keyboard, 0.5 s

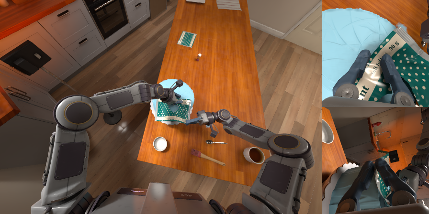R 138 538 125, -98 4 -18, -5 -100 3, 1. L 99 530 252, 69 71 14, 20 0 -98, 17. Base. Camera 727, 0 93 36, 100 0 0

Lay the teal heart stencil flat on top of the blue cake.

R> f2 i1 j1 x1 L> x1
